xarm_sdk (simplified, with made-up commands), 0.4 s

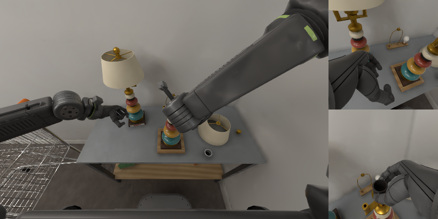R 450 -43 349, 55 39 -74, 58 -82 -1, 26, tips 12 19 104, 19 58 106, 5 58 105, -8 36 47, -18 35 43. L 411 163 272, -25 -64 -72, -95 3 31, 23, tips 13 -15 91, 14 -64 91, 5 -37 63, -8 -33 55, -18 -33 50. Base. Head 0 48. Camera 132 2 657, 67 0 -74, 0 -100 0
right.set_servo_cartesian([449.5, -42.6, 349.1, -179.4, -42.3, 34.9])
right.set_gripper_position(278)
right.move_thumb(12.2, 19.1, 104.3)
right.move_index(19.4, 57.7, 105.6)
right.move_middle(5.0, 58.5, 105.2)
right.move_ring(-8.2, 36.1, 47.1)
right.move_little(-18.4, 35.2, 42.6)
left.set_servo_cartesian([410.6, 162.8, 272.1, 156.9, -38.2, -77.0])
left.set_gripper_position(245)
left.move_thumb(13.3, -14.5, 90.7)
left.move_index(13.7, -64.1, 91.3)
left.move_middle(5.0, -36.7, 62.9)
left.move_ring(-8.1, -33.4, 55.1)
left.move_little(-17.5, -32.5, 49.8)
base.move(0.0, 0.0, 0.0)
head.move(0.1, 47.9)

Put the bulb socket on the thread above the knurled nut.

right.set_servo_cartesian([449.3, -42.5, 347.5, -179.4, -42.3, 34.8])
right.set_gripper_position(352)
right.move_thumb(12.7, 15.3, 104.7)
right.move_index(20.1, 61.5, 106.0)
right.move_middle(5.5, 61.8, 105.5)
right.move_ring(-8.4, 35.4, 46.8)
right.move_little(-17.9, 34.4, 43.3)
left.set_servo_cartesian([410.4, 162.7, 272.2, 156.9, -38.2, -77.0])
left.set_gripper_position(252)
left.move_thumb(13.2, -14.6, 90.8)
left.move_middle(5.0, -36.7, 62.8)
left.move_ring(-8.1, -33.5, 55.1)
left.move_little(-17.6, -32.9, 49.5)
base.move(-0.1, 0.0, 0.0)
